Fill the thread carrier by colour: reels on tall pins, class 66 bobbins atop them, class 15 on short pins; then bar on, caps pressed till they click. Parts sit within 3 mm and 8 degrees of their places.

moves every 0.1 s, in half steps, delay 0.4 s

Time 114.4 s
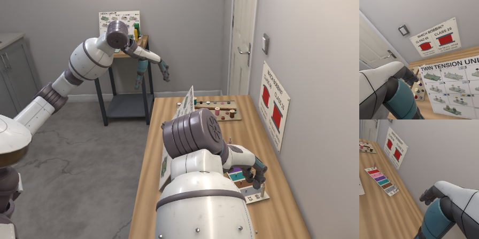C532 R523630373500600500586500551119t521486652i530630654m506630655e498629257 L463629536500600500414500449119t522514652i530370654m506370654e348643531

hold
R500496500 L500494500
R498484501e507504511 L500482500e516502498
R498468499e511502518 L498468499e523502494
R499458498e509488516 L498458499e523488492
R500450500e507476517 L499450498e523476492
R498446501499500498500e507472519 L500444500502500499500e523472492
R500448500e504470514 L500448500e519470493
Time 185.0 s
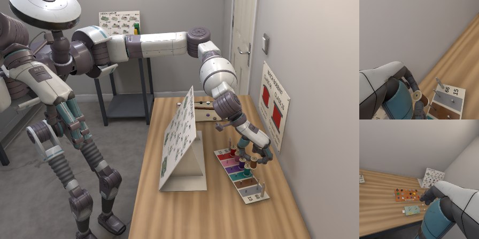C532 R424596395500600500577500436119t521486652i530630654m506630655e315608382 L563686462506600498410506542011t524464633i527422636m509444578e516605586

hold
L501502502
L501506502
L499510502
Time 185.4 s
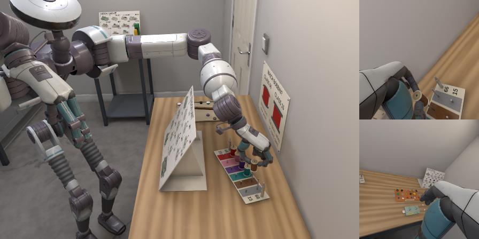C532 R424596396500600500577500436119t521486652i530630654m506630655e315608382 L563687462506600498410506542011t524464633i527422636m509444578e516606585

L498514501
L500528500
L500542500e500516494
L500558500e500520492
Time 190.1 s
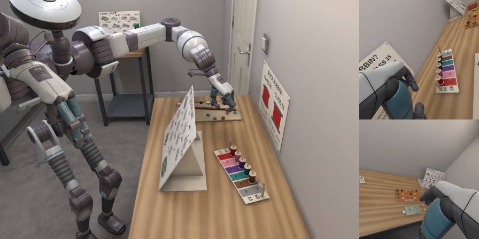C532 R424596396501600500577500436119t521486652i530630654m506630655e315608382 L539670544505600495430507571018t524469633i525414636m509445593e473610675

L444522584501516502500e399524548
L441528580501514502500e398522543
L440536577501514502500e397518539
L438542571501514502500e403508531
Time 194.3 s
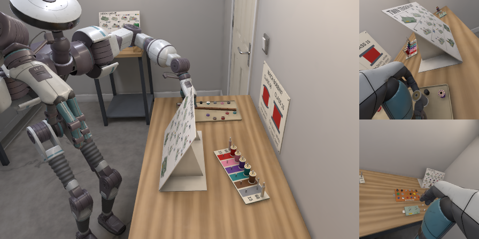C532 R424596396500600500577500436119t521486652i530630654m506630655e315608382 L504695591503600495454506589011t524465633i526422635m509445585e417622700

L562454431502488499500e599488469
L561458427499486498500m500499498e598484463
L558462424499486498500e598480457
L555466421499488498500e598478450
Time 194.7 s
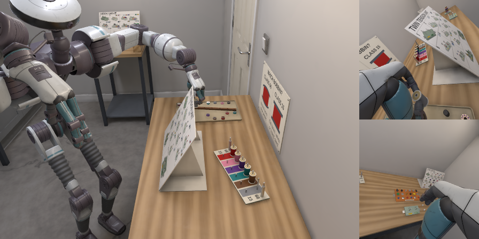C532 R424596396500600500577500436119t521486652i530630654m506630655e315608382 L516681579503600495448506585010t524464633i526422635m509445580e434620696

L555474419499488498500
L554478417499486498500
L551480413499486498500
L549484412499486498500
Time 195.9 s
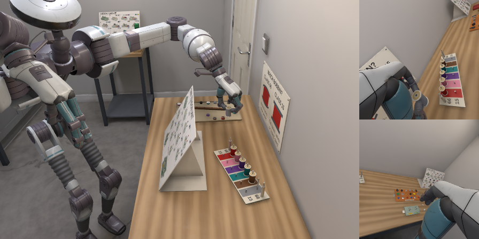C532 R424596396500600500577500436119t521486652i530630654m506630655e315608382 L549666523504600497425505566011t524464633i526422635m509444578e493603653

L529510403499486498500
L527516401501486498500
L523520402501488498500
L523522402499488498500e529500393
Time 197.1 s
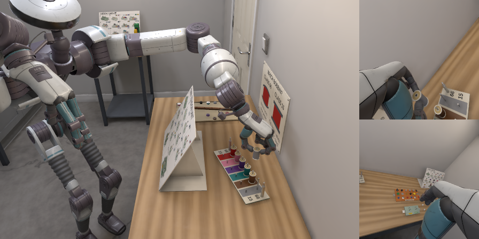C532 R424596396500600500577500436119t521486652i530630654m506630655e315607382 L565676462504600498410505543011t524464633i526422635m509444578e516599590

L502522499
L501510502
hold
hold
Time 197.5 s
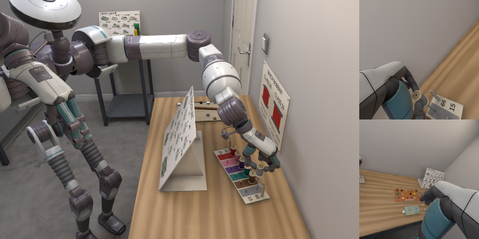C532 R424596396500600500577500436119t521486652i530630654m506630655e315608382 L566686450505600498408505539011t524464633i526422635m509444578e516605573

L499504502
L499508502
L501512502
L500516500
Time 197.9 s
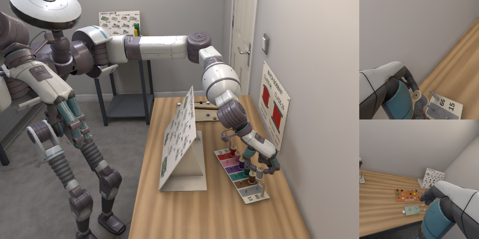C532 R424596396500600500577500436119t521486652i530630654m506630655e315608382 L566687451505600498408506539011t524464633i526422635m509444578e516605573

L500528500
L500542500e500514492
L500556500e499522490
L500562500e499528488
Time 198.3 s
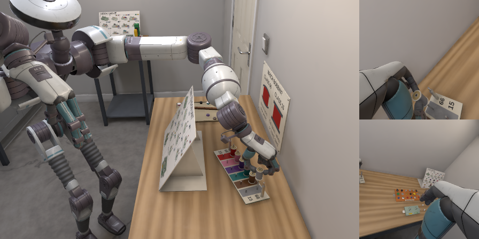C532 R424596396500600500577500436119t521486652i530630654m506630655e315608382 L566689451505600498408506539011t524464633i526422635m509444578e516606574

L501546502
L500522500
hold
hold
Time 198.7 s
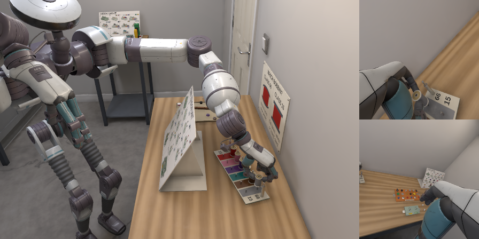C532 R424596396500600500577500436119t521486652i530630654m506630655e315608382 L566701451505600498408506539011t524464633i526422635m509444578e516612571

hold
hold
Lt500497499i500504499
Lt500499500i500501500
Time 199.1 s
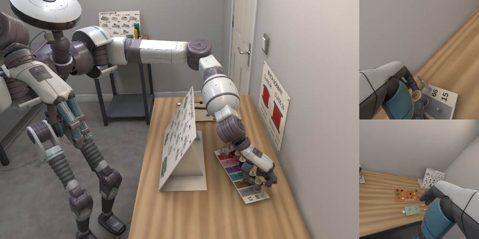C532 R424596396500600500577500436119t521486652i530630654m506630655e315608382 L566704451505600498408506539011t524464633i526422635m509444578e516613571

Lt500501500i500499500
hold
Lt500501500
Lt500501500i500499500
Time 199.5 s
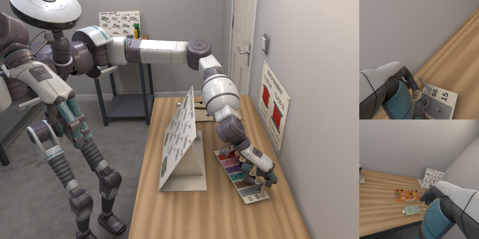C532 R424596396500600500577500436119t521486652i530630654m506630655e315608382 L566704451505600498408506539011t524464633i526422636m509444578e516613571

Lt500504501i499497500
Lt500506501i499493499m500501504
Lt500504500i499495499m500500507
Lt500501500m500500507
L500498500t500498499m500500508
L500484500m500500507
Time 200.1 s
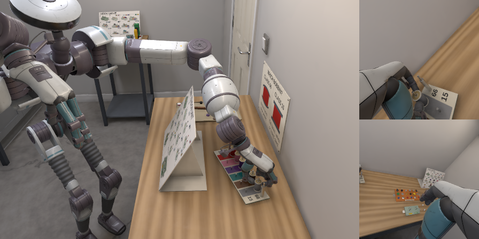C532 R424596396500600500577500436119t521486652i530630654m506630655e315608382 L566704451505600498408506539016t524468634i526419636m509444578e516613571

L501466502m500501506
L503446518
L506438538500502500500e503466549
L511454570500504500500m500500501e503470572
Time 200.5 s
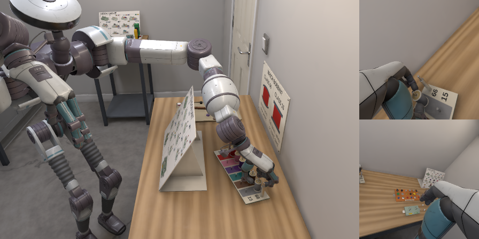C532 R424596396500600500577500436119t521486652i530630654m506630655e315608382 L566704451505600498408506539020t524470634i525415635m509445586e516613571

L511482594500504500500e500484591
L510502605501504502500e494492601
L508504604501506502500e490494600
L501508603501506502500e485500604
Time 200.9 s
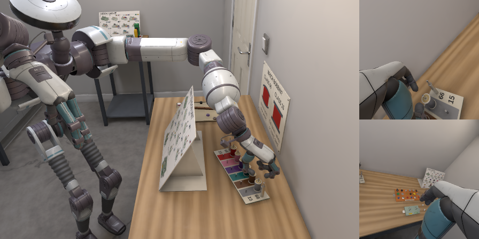C532 R424596395500600500577500436119t521486652i530630654m506630655e315608382 L566693455506600497409506540018t524469633i525415635m509446592e516608577

L498512606501504502500e480504603
L499506604500504500500e477500598
L497508604500504500500e473502597
L496508605501504502500e469504591
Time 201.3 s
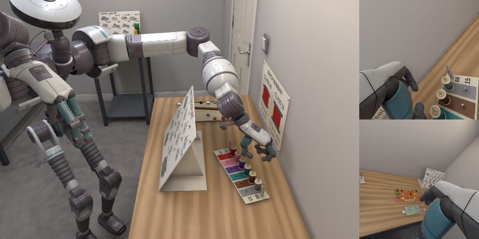C532 R424596396500600500577500436119t521486652i530630654m506630655e315608382 L569692479506600497410506544018t524469633i525415635m509446593e515606604

L496508605501504502500e463504593
L493506603501504502500e459506592
L491508604501504502500e454506591
L493504602e452504584
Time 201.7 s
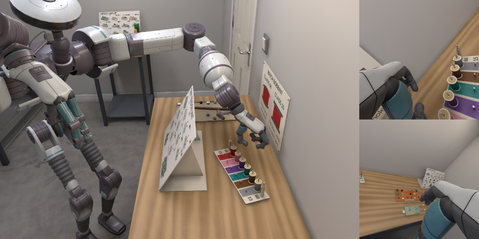C532 R424596396501600500577500436119t521486652i530630654m506630655e315608382 L568694502506600497412507547018t524469633i525415635m509446593e509607625

L491504604500504500500
L491504604
L489508605501502502500
L489504603501504502500
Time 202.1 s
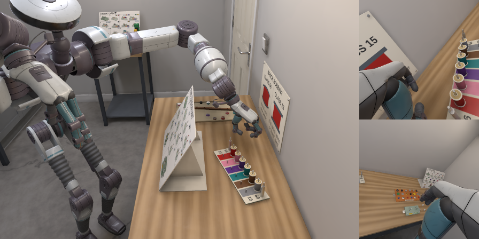C532 R424596396501600500577500436119t521486652i530630654m506630655e315608382 L567695525506600497413507549018t524469633i525415635m509446593e499608646

L487504603
L487504605500502500500
L487506603500502500500
L485508604501502502500e427512557
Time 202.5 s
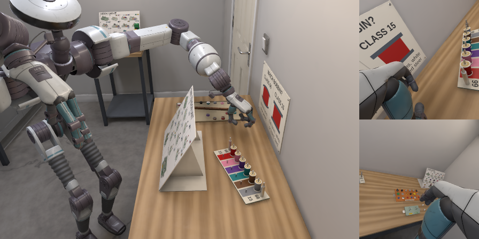C532 R424596396500600500577500436119t521486652i530630654m506630655e315608382 L565696545506600497414507551018t524469633i525415635m509446593e489609659

L485510604501502502500e427516553
L486512599
L485518591500502500500
L487526572
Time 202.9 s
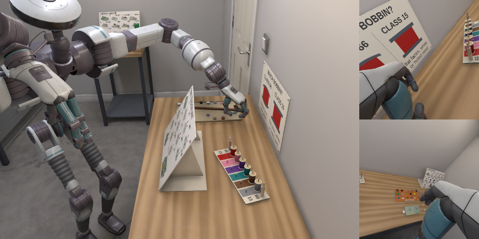C532 R424596396501600500577500436119t521486652i530630654m506630655e315608382 L562697568506600497416507553018t524469633i525415635m509446593e474611675

L491532550
L497532526
L498526509
L500514500
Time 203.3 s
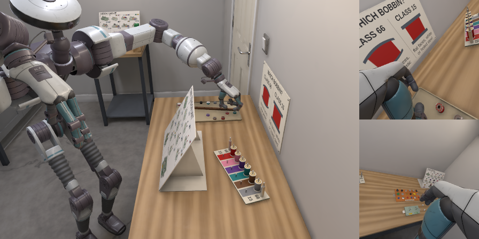C532 R424596396501600500577500436119t521486652i530630654m506630655e315608382 L559700590506600497416507554018t524469633i525415635m509446593e458613685

hold
L500500500
hold
Lt500499500i500501500
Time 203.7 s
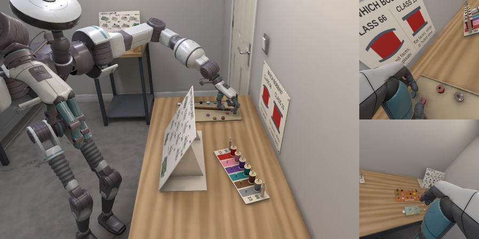C532 R424596396500600500577500436119t521486652i530630654m506630655e315608382 L558707597506600497416506555018t524469633i525415635m509446593e456613687

Lt500495500i501504500
hold
Li501504500
Li500504500
hold
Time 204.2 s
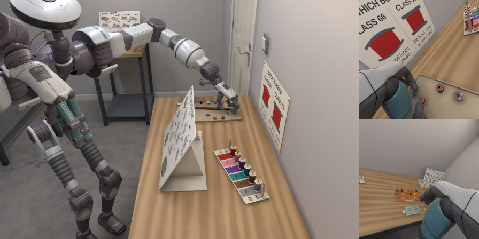C532 R424596396500600500577500436119t521486652i530630654m506630655e315608382 L558707597506600497416506555018t524468633i525415635m509446593e456613687

Lt500499500
Lt500502500
Lt500499499i500502499m500500498
Lt500499500i500500501m499500500
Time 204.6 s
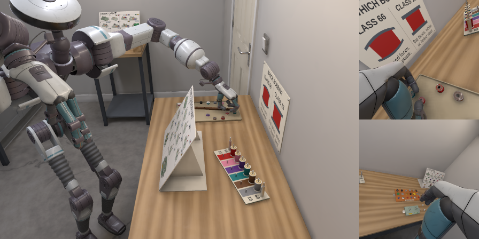C532 R424596396500600500577500436119t521486652i530630654m506630655e315608382 L558707597506600497416506555010t524464633i526420635m509446593e456613687

Lt500499500i500501500m499500500
Lt500498500i500503500m500500498
Lt500501500i500501500m500500501
L500506500t500499500i500499500
L502512499m500500502
L502512499
L500512500
hold
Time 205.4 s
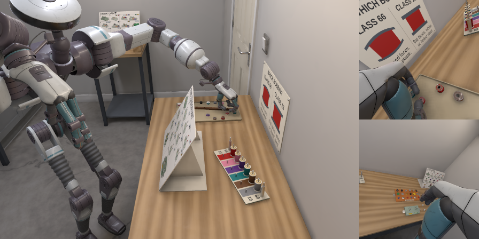C532 R424596396500600500577500436119t521486652i530630654m506630655e315608382 L558707597506600497416506555008t524463633i526424635m508446592e456613687

L500504500
Le496506501
hold
hold
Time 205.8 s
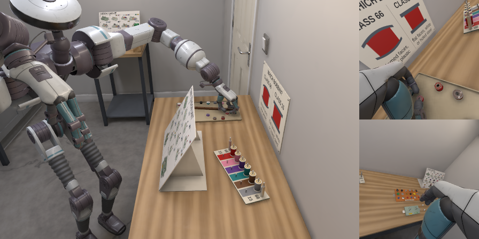C532 R424596396500600500577500436119t521486652i530630654m506630655e315608382 L558710597505600497416506555008t524462633i526422635m508446593e457612686

hold
Lt500497500i500503500
Lt500495500i501505500
hold
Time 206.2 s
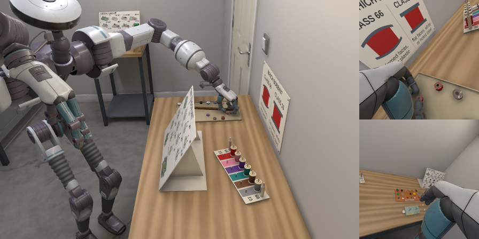C532 R424596396500600500577500436119t521486652i530630654m506630655e315608382 L558710596506600497416506555008t524462633i526422635m508446593e457613686

Li501505500
Lt500501500i500501500
Lt500499499i500502499m500500497
L500494500m500501496
L500478500t500497499i500503499
L500464492501506502500i500502499m500500496
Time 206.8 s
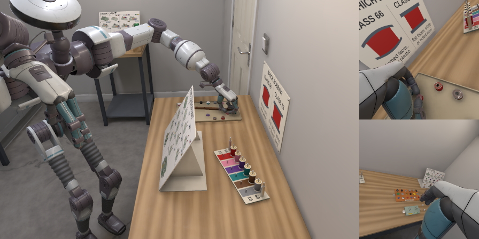C532 R424596396500600500577500436119t521486652i530630654m506630655e315608382 L558709596506600497416507555003t524459633i527426636m508446593e457613686

L501456475501514502500t500498499m500500496
L504460455500522500500
L504472445500528500500m500499498
L505482441500530500500
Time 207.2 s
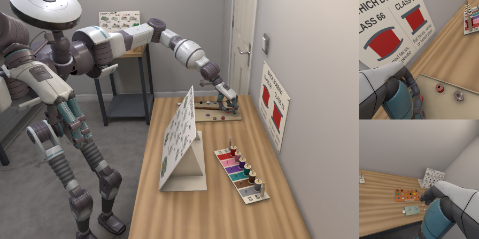C532 R424596396500600500577500436119t521486652i530630654m506630655e315608382 L558705596505600497417506556003t524459633i527426635m508447589e456613687

L504486439498530501500
L502486437498530501500
L500488438500530500500
L499490436500532500500
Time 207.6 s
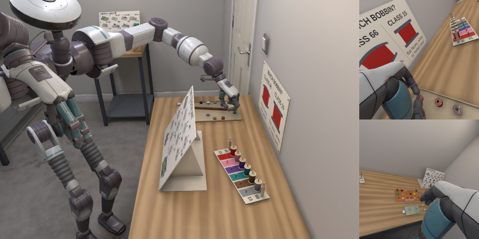C532 R424596396500600500577500436119t521486652i530630654m506630655e315608382 L558699587505600496428506569003t524459633i527426635m508446585e459612685

L500490438501530502500
L499490436501530502500
L497490437498530501500
L497490437498530501500
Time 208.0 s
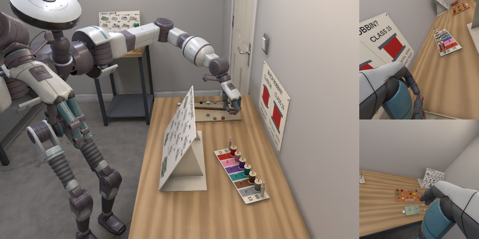C532 R424596396500600500577500436119t521486652i530630654m506630655e315608382 L558696573504600495446506584003t524459633i527426635m508445585e468611679

L495488435500530500500
L495488435500530500500
L495488435500528500500e547490452
L497488435500528500500
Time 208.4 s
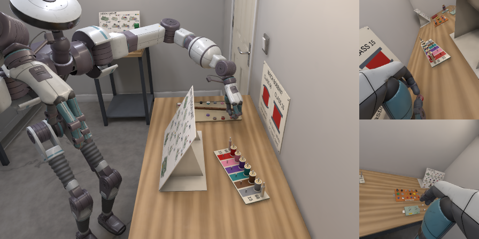C532 R424596396500600500577500436119t521486652i530630654m506630655e315608382 L558694557502600494469506595003t524459633i527426635m508445585e480610668

L496486433500530500500
L492490434501528502500
L492488434500528500500
L492488434500528500500
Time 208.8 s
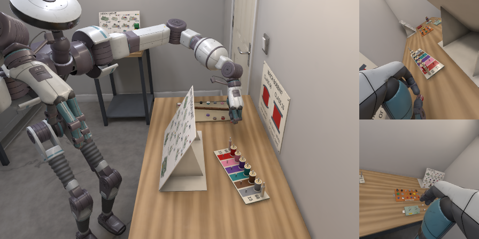C532 R424596396500600500577500436119t521486652i530630654m506630655e315608382 L556691544501600494489506599003t524459633i527426635m508445585e488609661

L492488432500528500500e542492433
L492490432501528502500
L492490432500528500500
L490494432500528500500t501497499
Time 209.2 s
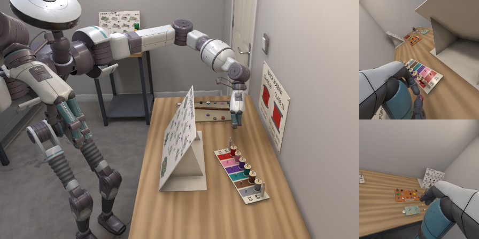C532 R424596396500600500577500436119t521486652i530630654m506630655e315608382 L555688528500600494513506599003t524459633i527426635m508445585e499608645

L488500435500526500500i500503499m500500499
L491508444500522500500e524502437
L492520457500518500500e517502450
L495526472500512500500m500500499
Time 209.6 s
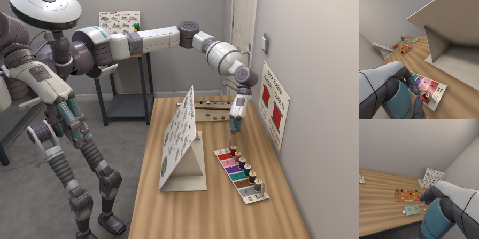C532 R424596396500600500577500436119t521486652i530630654m506630655e315608382 L552686513498600495534506594003t524459633i527426635m508445585e507607630

L497528490500504500500
L501516498i500502499
Lt500498499
Lm500500501
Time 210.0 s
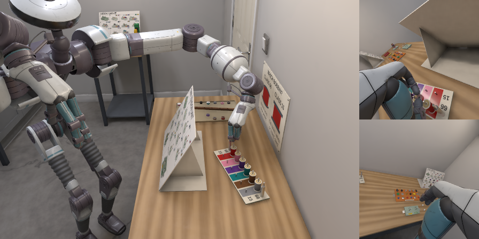C532 R424596396500600500577500436119t521486652i530630654m506630655e315607382 L550689504498600495547506588003t524459633i527426636m508445584e510608621

hold
L500500500
L500502500
L502504501
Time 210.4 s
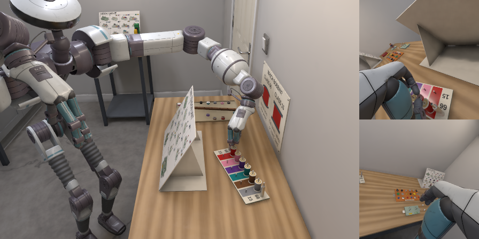C532 R424596396500600500577500436119t521486652i530630654m506630655e315607382 L550692503498600495547506588003t524459633i527426636m508445583e511610618

L502506501
L502508499
L500510500
L500512500
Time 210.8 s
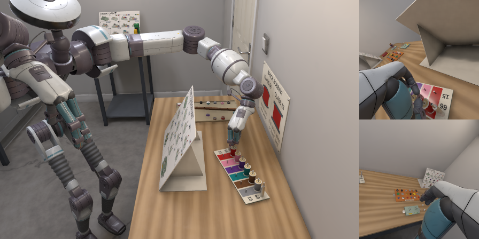C532 R424596396500600500577500436119t521486652i530630654m506630655e315607382 L551693503498600495547506588003t524459633i527426636m508445584e511610618

L500512500
L500512500
L500512500
L500512500
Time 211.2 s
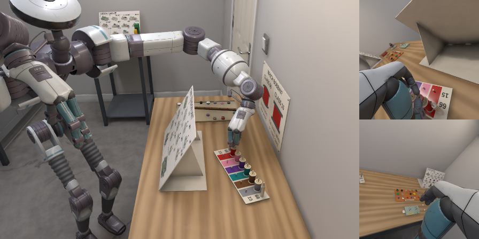C532 R424596396500600500577500436119t521486652i530630654m506630655e315607382 L551695503498600495547506588003t524459633i527426636m508445584e511611618

L500510500
hold
hold
Lt500498500m500500501
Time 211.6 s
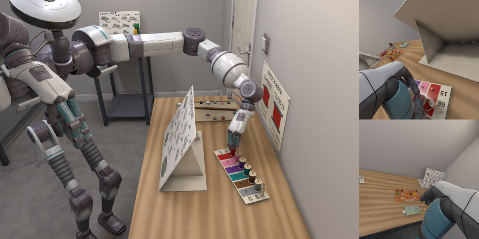C532 R424596396500600500577500436119t521486652i530630654m506630655e315607382 L551697503498600495547506588003t524459633i527426636m508445584e511612618

Lt500499500i500501500m500500501
Lt500501500i500499500m500500499
Lm500500499
Lt500502500i500498500
Lt500502500
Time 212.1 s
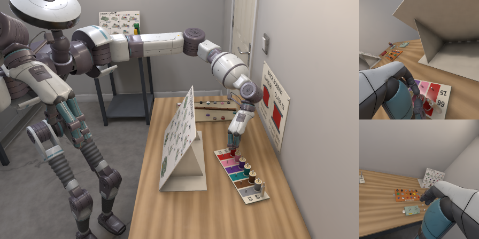C532 R424596396500600500577500436119t521486652i530630654m506630655e315607382 L551698503498600495547506588003t524459633i527426635m508445585e511612618

Lt500503500i499497500
Lt500501500m500500502
Lm500500505
Li500499500m500500507
L500496500m500500506
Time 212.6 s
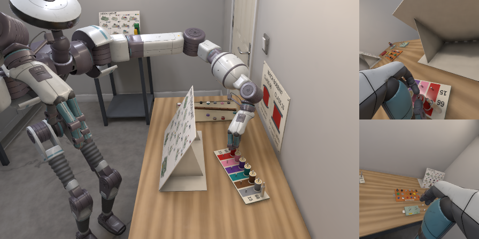C532 R424596396500600500577500436119t521486652i530630654m506630655e315607382 L551698503498600495547506588006t524461633i527424635m508445584e511613618

L500482500m500500503
L500468506m500500502e497480511
L498458532500502500500
L494458560500504500500
